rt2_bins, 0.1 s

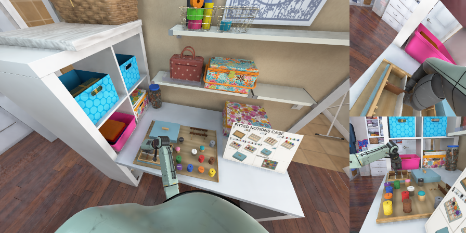R 350 440 44, 5 7 -100, -18 98 6, 0, tips 17 47 149, 23 66 150, 8 53 80, -13 51 71. Base. Head 33 46. Camera 98 43 878, 59 37 -72, 54 -84 0

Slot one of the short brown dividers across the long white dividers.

0 128 128 128 128 128 128 255 128 127 128 128 129 128 128 128 128 128 128 128 128 128 128 128 128
